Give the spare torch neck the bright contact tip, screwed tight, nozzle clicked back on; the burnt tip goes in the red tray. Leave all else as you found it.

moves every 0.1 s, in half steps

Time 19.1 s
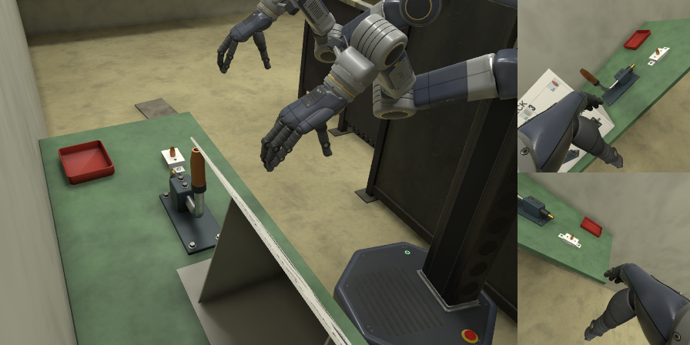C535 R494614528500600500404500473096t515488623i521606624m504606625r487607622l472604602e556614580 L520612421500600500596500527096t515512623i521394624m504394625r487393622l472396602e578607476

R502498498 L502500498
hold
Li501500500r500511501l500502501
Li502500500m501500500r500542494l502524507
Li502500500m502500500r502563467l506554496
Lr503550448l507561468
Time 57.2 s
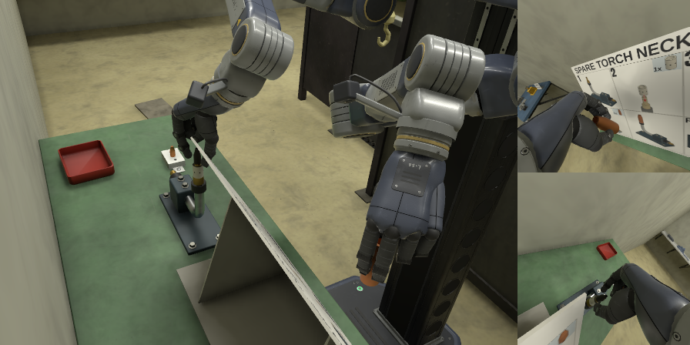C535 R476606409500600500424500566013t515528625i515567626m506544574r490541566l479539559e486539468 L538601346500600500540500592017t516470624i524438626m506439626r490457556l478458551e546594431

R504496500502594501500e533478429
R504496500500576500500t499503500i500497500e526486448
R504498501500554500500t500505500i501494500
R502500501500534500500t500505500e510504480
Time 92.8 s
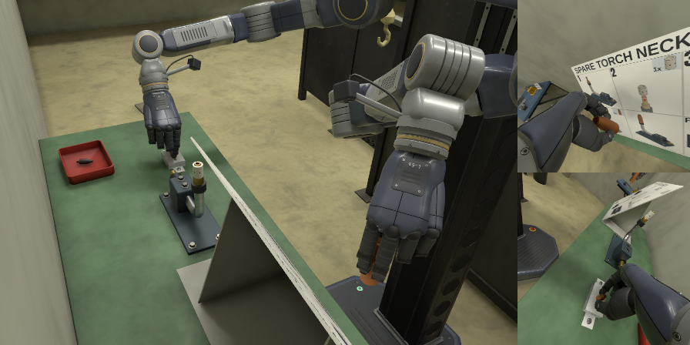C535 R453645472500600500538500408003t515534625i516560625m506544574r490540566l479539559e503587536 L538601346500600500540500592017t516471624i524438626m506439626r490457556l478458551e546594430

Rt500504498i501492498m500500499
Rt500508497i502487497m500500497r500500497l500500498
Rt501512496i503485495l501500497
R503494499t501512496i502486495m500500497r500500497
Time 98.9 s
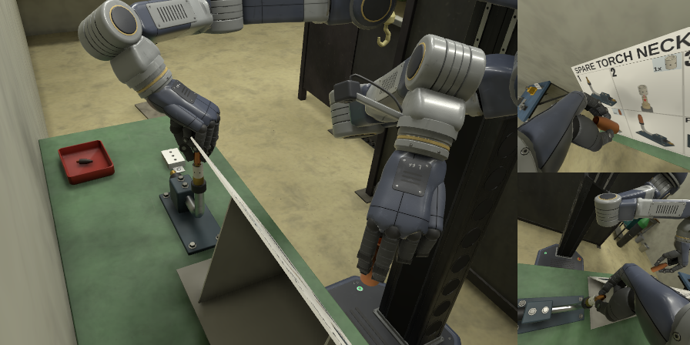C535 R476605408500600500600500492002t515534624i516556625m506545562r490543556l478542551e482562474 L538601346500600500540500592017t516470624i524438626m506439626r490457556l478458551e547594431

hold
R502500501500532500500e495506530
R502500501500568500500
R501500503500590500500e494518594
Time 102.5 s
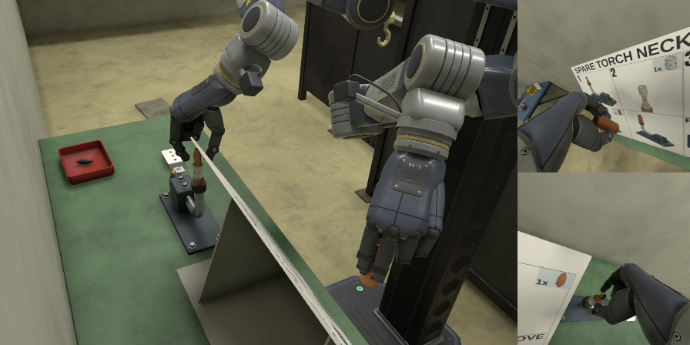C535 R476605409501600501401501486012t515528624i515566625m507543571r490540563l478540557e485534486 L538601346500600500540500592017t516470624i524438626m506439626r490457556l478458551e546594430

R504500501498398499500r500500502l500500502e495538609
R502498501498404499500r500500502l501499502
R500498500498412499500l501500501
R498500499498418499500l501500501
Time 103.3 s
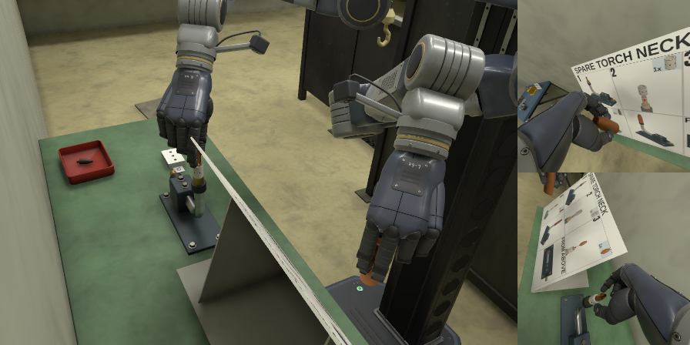C535 R476606409500600501489501401013t515527624i515566625m507543574r490540566l479539560e484553512 L538601346500600500540500592017t516470624i524438626m506439626r490457556l478458551e546594430

R503498499500420500500e487552472
R503500499500412500500
R503500499500400500500e483532421
R503500499500392500500
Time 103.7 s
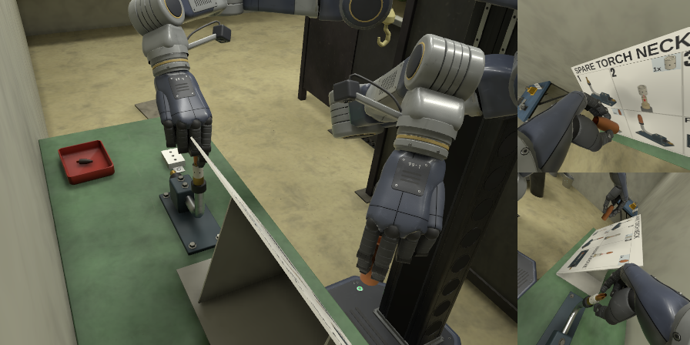C535 R476606409500600500554500416013t515527624i515566625m507543574r490540566l479539560e481563501 L538601346500600500540500592017t515470624i524439626m506439626r490457556l478458551e546594430

R503498497499390502500e490496389
R505498498500402500500
R504498500502420501500t500501500
R504500501501442503500t500505500i500496500
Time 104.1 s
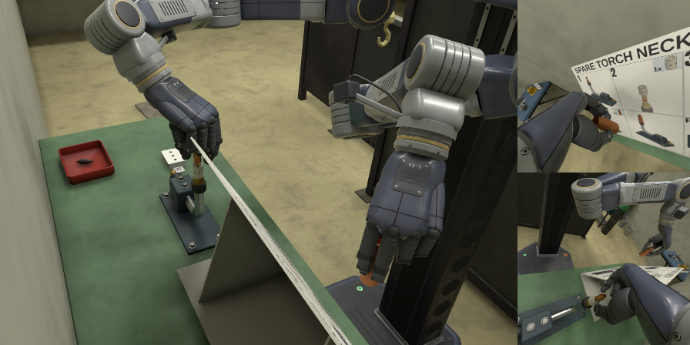C535 R476606408501600500596499473013t515527624i515567625m507543574r490540566l479539560e481562480 L538601346500600500540500592017t515470624i524439626m506439626r490457556l478458551e546594430

R502498501501460503500
R501498503501478503500t500505500i500496500
R502498501502492501500t500504500i500496500
Rt499504500i500496500
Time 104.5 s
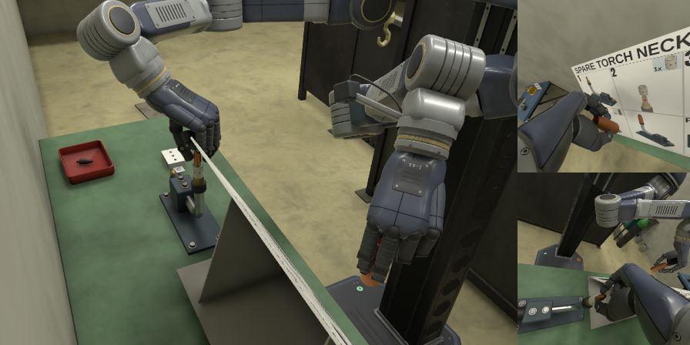C535 R476605408500600500600499492005t515532624i515562625m507543574r490540566l479539560e482561474 L538601346500600500540500592017t515470624i524439626m506439626r490457556l478458551e546594430

Rt500504500i501496500 Lt502484495
Rt500499500i501496500
R502500501499520502500t500503499i500498499e497498525
R502500501499552502500t501508498i501494498m500500499r500501499l500500499
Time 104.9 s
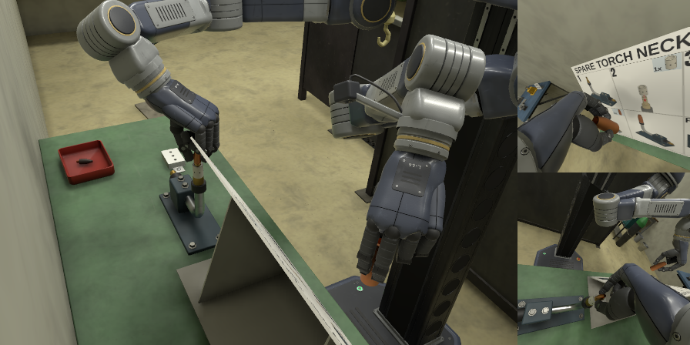C535 R476605408500600500599500486002t515534625i516559626m507543574r490540566l479539560e482561476 L538601346500600500540500592017t515470624i524439626m506439626r490457556l478458551e546594430

R501500503500580500500t501514496i501490496m500500497r500500497l501500497e493510587
R501500503500600500500i502489496
R501498503500608500500t502513496i502488496m500500497r500500497l501501497e506508609
R501498503498610499500m500500497r500500497l501500497e512494603
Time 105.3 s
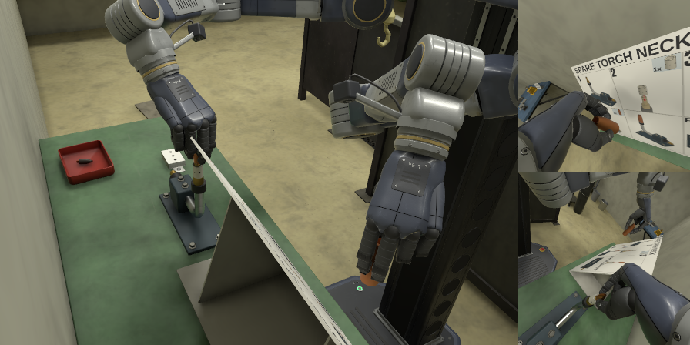C535 R476606408500600501567501425000t514536624i516559625m507544571r490540563l479539557e481563497 L538601346500600500540500592017t515470624i524439626m506439626r490457556l478458551e546594430

R504498501497604501500m500500497
R504498501499594502500t503512496m500500497r500500497l500500498e516444564
R502498501500586500500e516418538
R502498501498578499500t504512496m500500497r500501497l500500498
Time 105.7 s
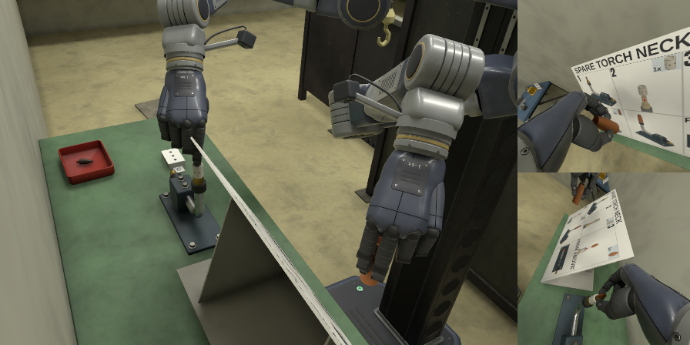C535 R476606409500600501500501400000t514537624i516559625m507544567r490540559l479540554e484551511 L538601346500600500540500592017t515470624i524439626m506439626r490457556l478458551e546594430

R504498501499572502500e511436500
R504500501499572502500m500500497l500501498e502468488
R504500500500576500500e490510475
R502498501500580500500m500501498r499501499e485518460
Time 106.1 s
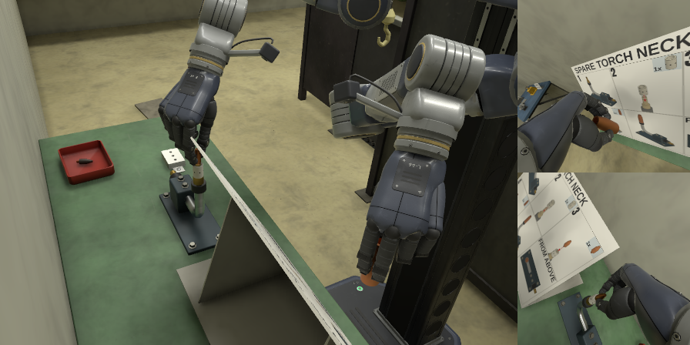C535 R476606409500600500447500415000t514537624i516559625m507544564r490541557l479540552e485544510 L538601346500600500540500592017t515470624i524439626m506439626r490457556l478458551e546594430

R503500499500586500500
R503500499502596501500r500502499l500501499
R503498499502606501500e492480392
R503498499502610501500
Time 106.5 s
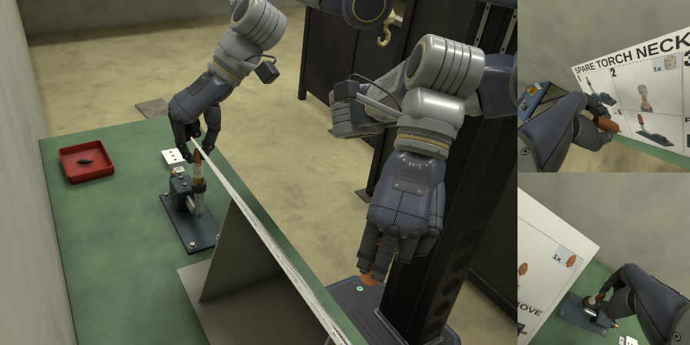C535 R476606409501600500404501470000t515536624i516558625m507545563r490542556l478541551e482543493 L538601346500600500540500592017t515470624i524439626m506439626r490457556l478458551e547594430

R503498499502610501500e505500386
R504500501502612501500e514498390
R504500501502612501500e527474395 Lt503485496
R502500501503610499500e535462406
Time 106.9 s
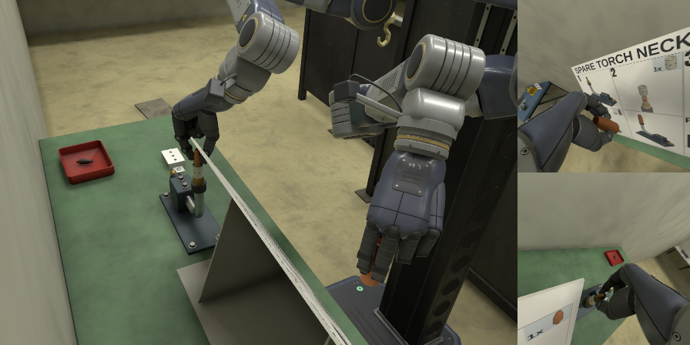C535 R476606409500600499414500551001t515536624i517558625m507545563r490543556l478542551e485540470 L538601346500600500540500592017t516470624i524438626m506439626r490457556l478458551e546594430

R502498501503606499500e537470418
R502498501502594501500e530488437
R502498501500572500500t503509498i501493498e523494455
R502498501500536500500t501502500i500498500
